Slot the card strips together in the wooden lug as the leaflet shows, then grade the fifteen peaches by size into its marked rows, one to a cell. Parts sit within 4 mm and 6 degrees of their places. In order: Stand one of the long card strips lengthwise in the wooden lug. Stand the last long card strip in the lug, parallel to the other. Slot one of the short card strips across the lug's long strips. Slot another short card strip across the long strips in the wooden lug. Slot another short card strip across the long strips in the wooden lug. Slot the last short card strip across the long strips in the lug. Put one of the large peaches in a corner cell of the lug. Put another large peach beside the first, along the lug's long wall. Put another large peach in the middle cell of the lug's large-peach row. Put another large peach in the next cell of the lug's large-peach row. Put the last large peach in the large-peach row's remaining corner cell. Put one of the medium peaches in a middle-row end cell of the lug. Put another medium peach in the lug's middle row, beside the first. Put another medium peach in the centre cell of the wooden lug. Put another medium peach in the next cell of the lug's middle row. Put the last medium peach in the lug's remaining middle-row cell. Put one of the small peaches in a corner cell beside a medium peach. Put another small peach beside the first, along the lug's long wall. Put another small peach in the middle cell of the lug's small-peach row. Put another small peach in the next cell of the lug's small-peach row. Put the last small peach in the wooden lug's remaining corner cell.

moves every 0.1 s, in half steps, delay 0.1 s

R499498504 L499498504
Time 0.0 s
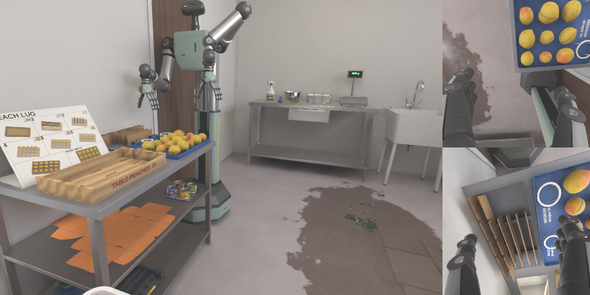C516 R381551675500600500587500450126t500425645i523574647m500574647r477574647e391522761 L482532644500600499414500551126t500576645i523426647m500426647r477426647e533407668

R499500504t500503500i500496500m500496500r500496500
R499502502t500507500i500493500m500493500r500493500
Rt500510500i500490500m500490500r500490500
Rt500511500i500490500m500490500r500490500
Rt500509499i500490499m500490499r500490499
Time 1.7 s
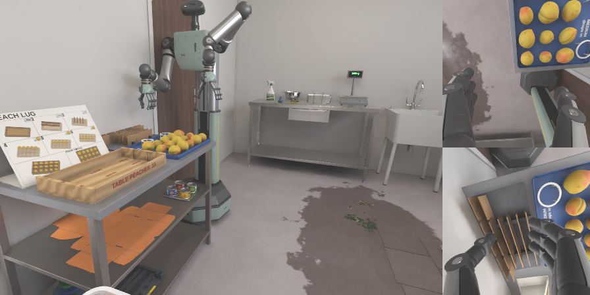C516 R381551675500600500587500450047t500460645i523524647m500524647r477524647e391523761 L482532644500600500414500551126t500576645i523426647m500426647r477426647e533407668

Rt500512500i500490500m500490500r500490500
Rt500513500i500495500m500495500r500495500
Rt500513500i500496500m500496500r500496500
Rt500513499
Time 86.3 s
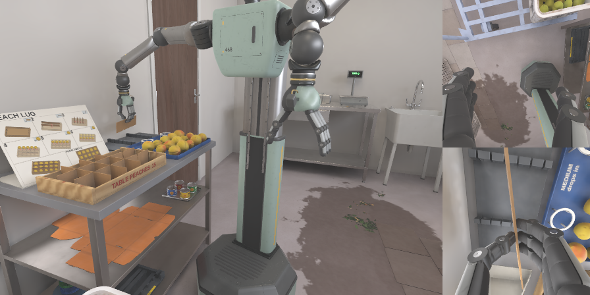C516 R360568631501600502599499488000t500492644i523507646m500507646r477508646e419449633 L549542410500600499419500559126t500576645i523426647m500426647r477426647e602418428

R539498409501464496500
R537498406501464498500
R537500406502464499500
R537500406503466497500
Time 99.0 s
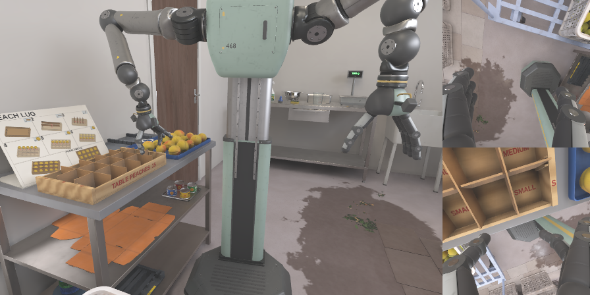C516 R428575522511598514557482581078t500450645i523598633m500545646r477602630e387445549 L598542400500600500402500519126t500576645i523426647m500426647r477426647e638418439

R528500605501526498500t500502500r500502498e524460542
R526500604502526499500i500504496r500502498e520466532
R525502602502526499500e506474502
R526502604501526496500e491486473
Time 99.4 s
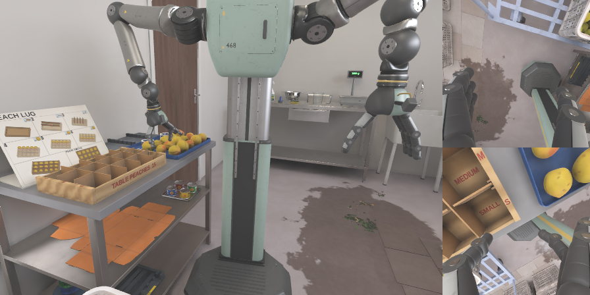C516 R434576544515598513571480567075t500452645i523597634m500545647r477599632e391438555 L598542400500600499402500519126t500576645i523426647m500426647r477426647e638418439

R527500602501526498500e480506458
R523500599502524499500i500504497r500503498e475532452
R525500602502526499500e473560452
R525500602500526500500r500504496e478588459
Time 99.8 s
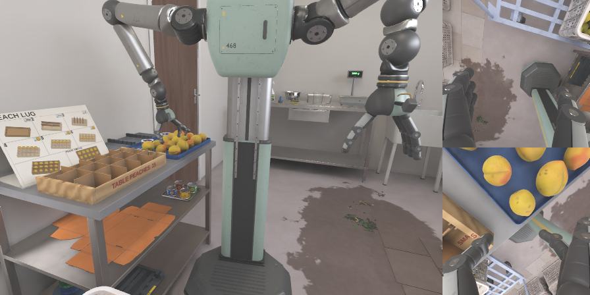C516 R440576567520597511583477551075t500452645i523598633m500545647r477599632e385444544 L598542400500600500402500519126t500576645i523426647m500426647r477426647e638418439

R525502600500524500500i500504496r500503497e487604472
R524502591501522498500e499604487
R520504574500520500500i500504497e508590502
R513514551500514500500i500503498e511562513
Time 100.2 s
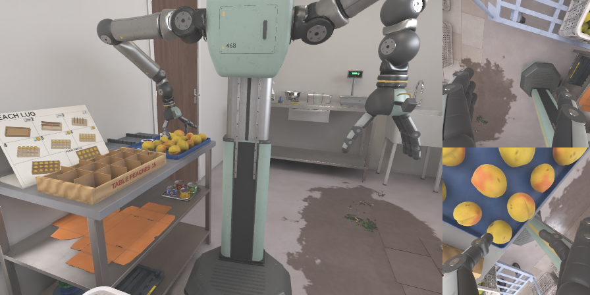C516 R446577587523597508590476535075t500453645i523599632m500545647r477602629e385466541 L598542400500600500402500519126t500576645i523426647m500426647r477426647e638418439

R507526527500506500500i500504496e509538513
R503522511i500501499
Ri500502498
hold
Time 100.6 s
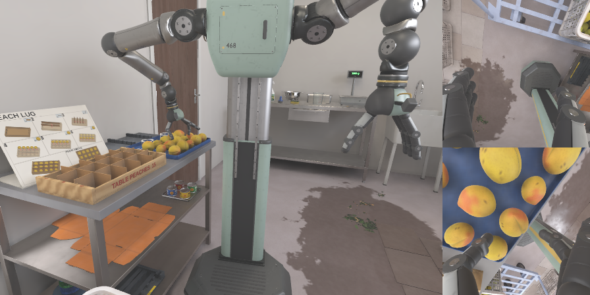C516 R447581593523597507592476530075t500453645i523601631m500545647r477602629e386471543 L598542400500600500402500519126t500576645i523426647m500426647r477426647e638418439

hold
R502500501500494500500
R504500501500488500500
R504500501500482500500
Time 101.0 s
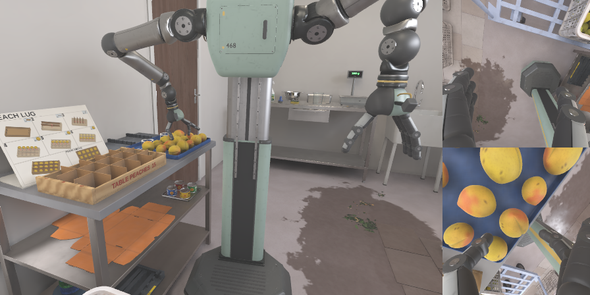C516 R448581592523597508591476533075t500453645i523601630m500545647r477602629e386471543 L598542400500600500402500519126t500576645i523426647m500426647r477426647e638418439

R504500501500478500500e501492504
R506500500500476500500
R506500502502474501500
R504506499500478500500e501496504
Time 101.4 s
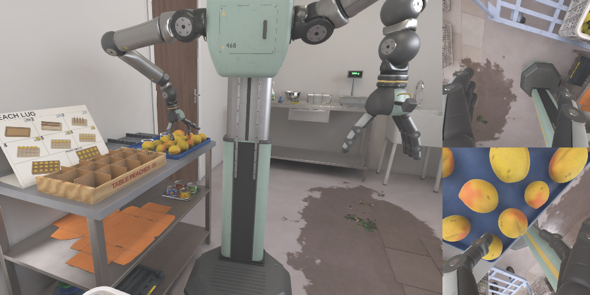C516 R448581592521597512584476548075t500453645i523601630m500545647r477602629e386470543 L598542400500600500402500519126t500576645i523426647m500426647r477426647e638418439

R504514501500484500500
R505534505500490500500
R503554503t500501500i500501499m500499499
R505552505t500505500m500495499
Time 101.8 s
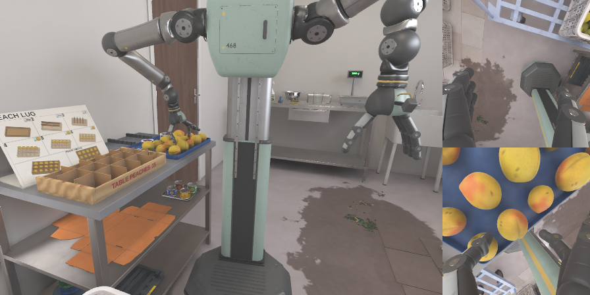C516 R449587592520597514578476557075t500453645i523601630m500545647r477602629e387474544 L598542400500600500402500519126t500576645i523426647m500426647r477426647e638418439

R507540506t500508500m500492499
R505522503t500511500i500502498m500490500
Rt500512500m500490500
Rt500501500i500502498m500497500r500500501
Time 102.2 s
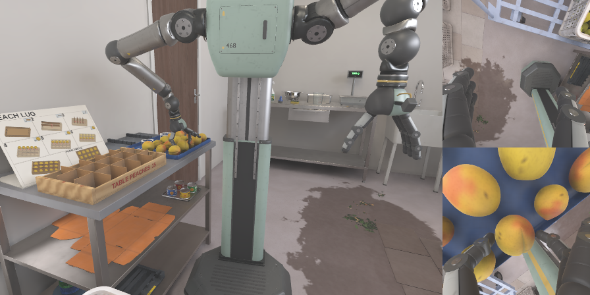C516 R450594593520597514578476557061t500459645i523600631m500538646r477602629e388479545 L598542400500600500402500519126t500576645i523426647m500426647r477426647e638418439

R501500502t500504500i500499500m500490499r500496503
Rt500509499i500497503m500481497r500494505
Rt500511498i500494504m500480496r500491507
Rt500515498i500494504m500479496r500494505
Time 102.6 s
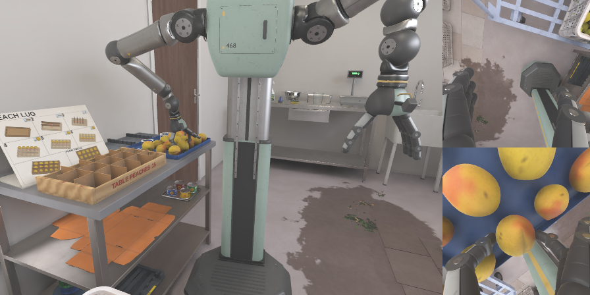C516 R450594593520597514578476557058t500460645i523597634m500536646r477596635e388479545 L598542400500600500402500519126t500576645i523426647m500426647r477426647e638418439

Ri500494504r500497502
R500484500t500515498i500493504m500480496r500499501
R500462500i500493504r500499501
R498436501i500493504r500497502
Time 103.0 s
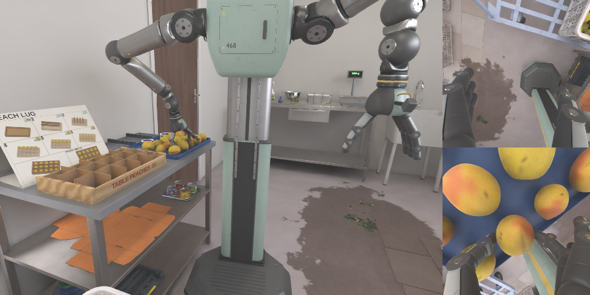C516 R450592593520597514578476557055t500461645i523589639m500534646r477590639e388476545 L598542400500600500402500519126t500576645i523426647m500426647r477426647e638418439

R490420497i500493504r500498501
R473418487499502502500i500493504
R453430473499504502500
R431450463500506500500
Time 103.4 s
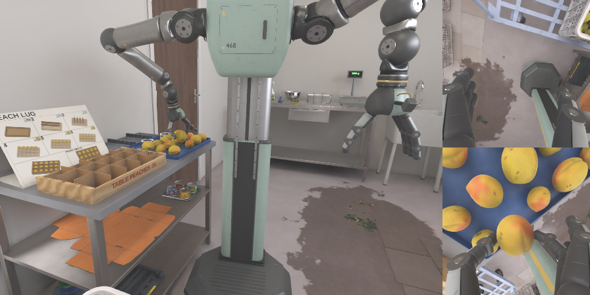C516 R447577591519597514579476557055t500462645i523582643m500534646r477585642e385464542 L598542400500600499402500519126t500576645i523426647m500426647r477426647e638418439

R415472455498508499500
R409490451498508501500
R406496450499508502500
R407498451499508502500
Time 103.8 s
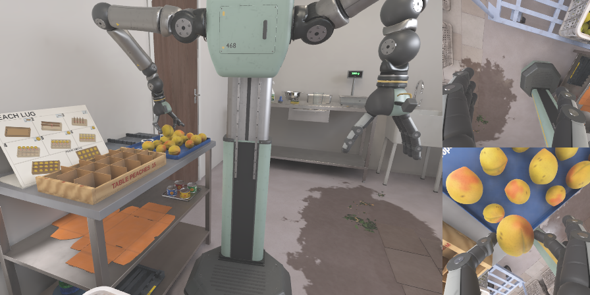C516 R426570580519597513582477552055t500462645i523579645m500534646r477584643e384439533 L598542400500600500402500519126t500576645i523426647m500426647r477426647e638418439

R407498451499506502500
R410498447498506501500
R411498444498508501500
R415498438499508502500
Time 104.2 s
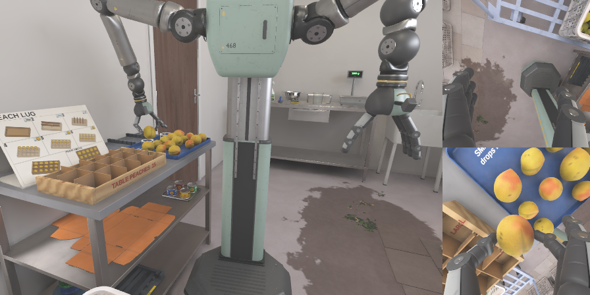C516 R408570570519598511585478548055t500462645i523579645m500534646r477584643e385431530 L598542400500600500402500519126t500576645i523426647m500426647r477426647e638418439

R419498431499508502500
R426498427499508502500
R432498422499508502500
R438498415499508502500
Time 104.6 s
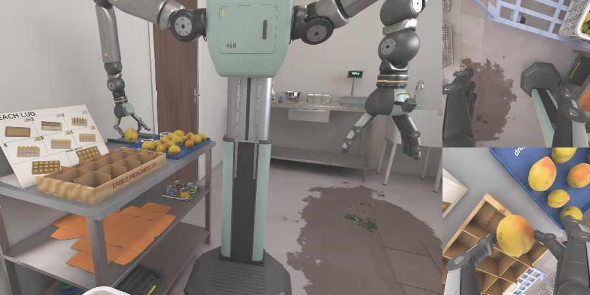C516 R390570555518598510588479543055t500462645i523579645m500534646r477584643e387425528 L598542400500600500402500519126t500576645i523426647m500426647r477426647e638418439

R443498410499508504500
R448498408497508503500
R454498407498508501500
R457498404499508502500
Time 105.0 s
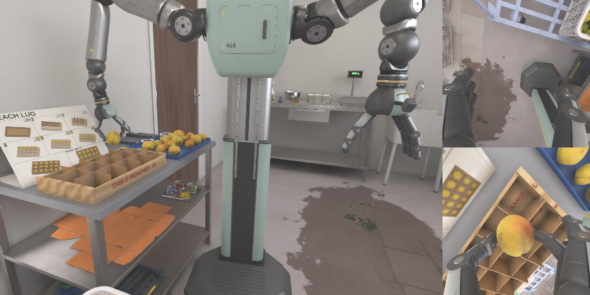C516 R376570535517598508591481537055t500462645i523579645m500534646r477584643e387425527 L598542400500600500402500519126t500576645i523426647m500426647r477426647e638418439

R461498403499508502500
R462498401499506502500
R461498403499506502500
R461498403498508501500
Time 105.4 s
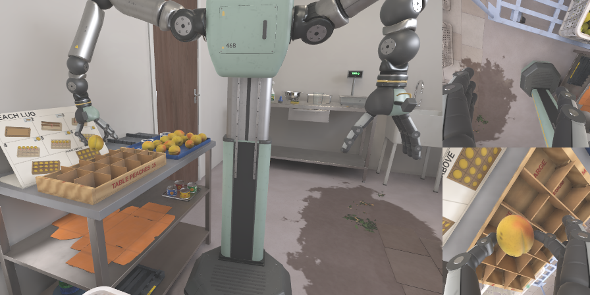C516 R366570510517598506593482531055t500462645i523579645m500534646r477584643e384431525 L598542400500600500402500519126t500576645i523426647m500426647r477426647e638418439

R463498405498508501500
R469498422499506504500e488556499
R478498442499504502500e490558506
R482498450499504502500
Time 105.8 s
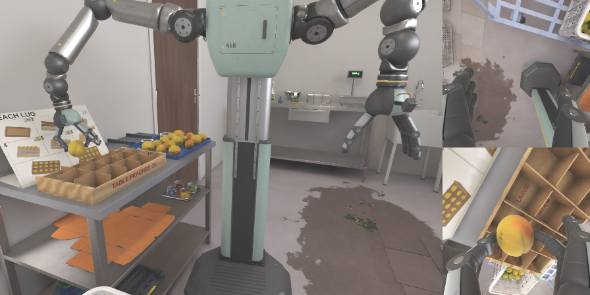C516 R358570491516599505595483526055t500462645i523579645m500534646r477584643e382443525 L598542400500600500402500519126t500576645i523426647m500426647r477426647e638418439

R486498453
R489498464499502502500e496556499
R492496477
R493494480498502501500
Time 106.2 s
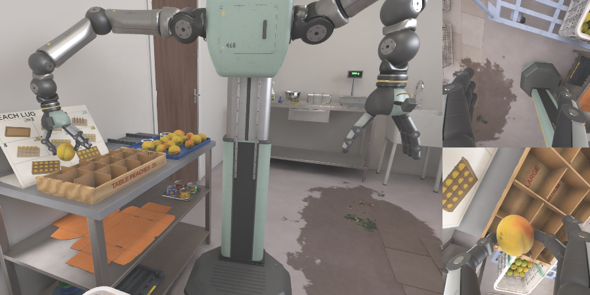C516 R354571483516599505596484524055t500462645i523579645m500534646r477584643e381452525 L598542400500600499402500519126t500576645i523426647m500426647r477426647e638418439

R497494481
R497494479
R495496478500502500500
R495496478e502480453
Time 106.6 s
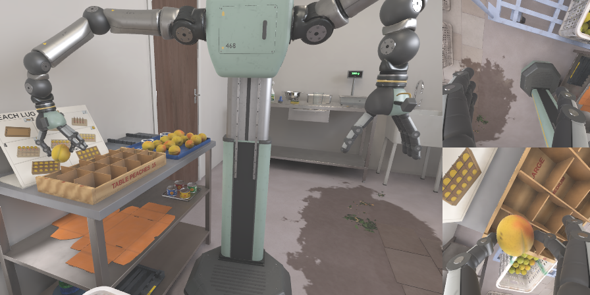C516 R352570478515599504596484523055t500462645i523579645m500534646r477584643e381450518 L598542400500600499402500519126t500576645i523426647m500426647r477426647e638418439

R495500480e502486459
R495506480e502494461
R496510484499502502500
hold
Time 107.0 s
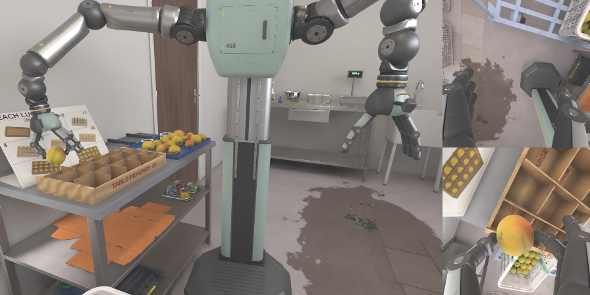C516 R350572473515599504596484522055t500462645i523579645m500534646r477584643e381449509 L598542400500600500402500519126t500576645i523426647m500426647r477426647e638418439

hold
R501494502498500499500
hold
hold
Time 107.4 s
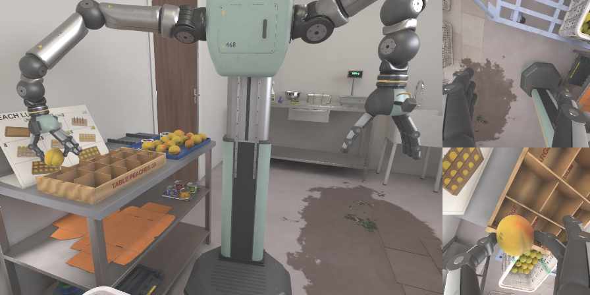C516 R350572473515599503596485521055t500462645i523579645m500534646r477584643e381449509 L598542400500600500402500519126t500576645i523426647m500426647r477426647e638418439

hold
hold
R504496501
R506496502
hold
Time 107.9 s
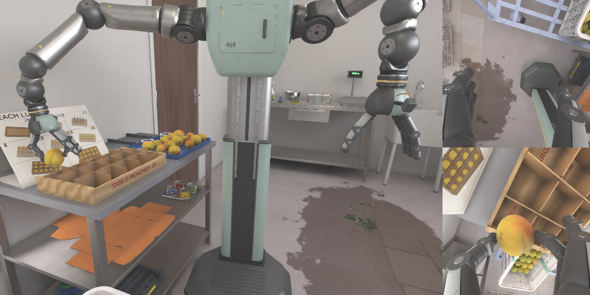C516 R350572472515599503596485522055t500462645i523579645m500534646r477584643e381449510 L598542400500600500402500519126t500576645i523426647m500426647r477426647e638418439

hold
hold
R502494501
Re501502496 L501504502e498508499
R501494502e501506502 L501512502e498516499
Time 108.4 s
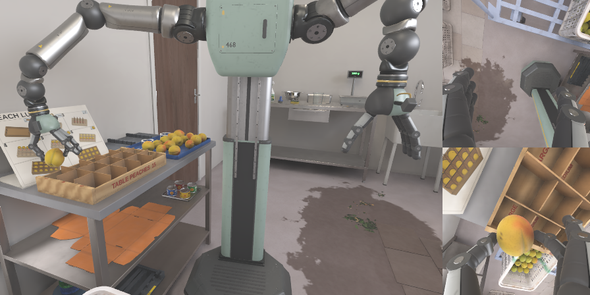C516 R350572472515599503596485521055t500462645i523579645m500534646r477584643e381449510 L598542400500600499402500519126t500576645i523426647m500426647r477426647e638418439

Re500512508 L504520501e499522498
Re499516510 L504524501e497526497
Re501518513 L503530503e497530497
Re500522515 L503534503e499536498
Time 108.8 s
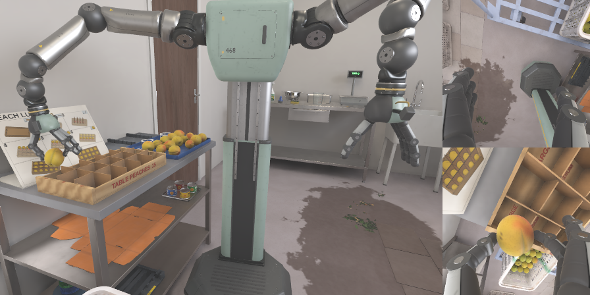C516 R350572472515599503596485522055t500462645i523579645m500534646r477584643e381452513 L598548400500600500402500519126t500576645i523426647m500426647r477426647e638424439

R501494502e500524515 L502536501e497538497
Re501526513 L502538501e497540497
Re501526513 L501538502e499540498
Re501524511 L503536503e499538498
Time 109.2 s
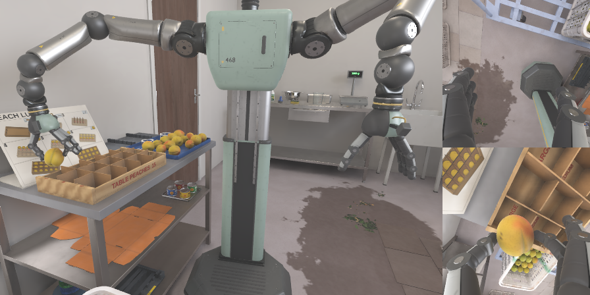C516 R350572472515599503596485522055t500462645i523579645m500534646r477584643e381458517 L598557400500600500402500519126t500576645i523426647m500426647r477426647e638433439

Re502522509 L503534503e498536499
Re502520507 L502530501e498532499
R503496505e501516504 L502524501e497528497
Re502510501 L502518501e497520497
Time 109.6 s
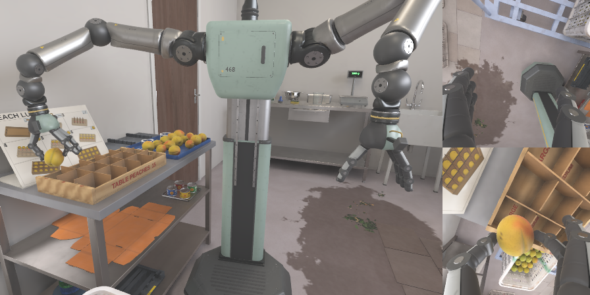C516 R350572472515599503596484522055t500462645i523579645m500534646r477584643e382463520 L598564400500600500402500519126t500576645i523426647m500426647r477426647e638440439

R503498503 L503512503e497512497
Le499506498
hold
hold
R503508505
